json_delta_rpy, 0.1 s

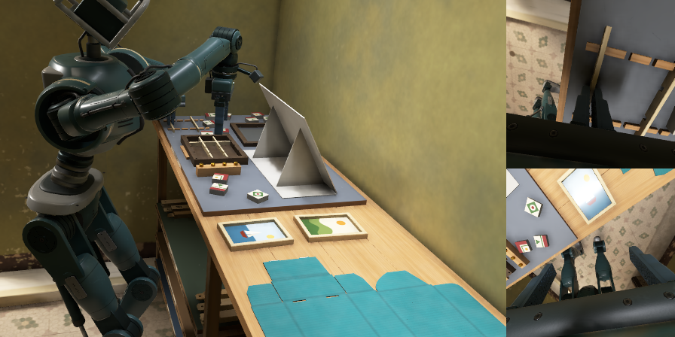R 398 -125 1175, 0 0 -100, 0 -100 0, 110. L 115 683 897, -1 1 -100, 94 35 0, 5. Base. Camera 508 -1411 1590, -1 92 -38, 100 5 8

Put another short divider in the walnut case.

{"left": {"position": {"x": 0.2, "y": 0.0, "z": 1.1}, "grip": 0.00}}
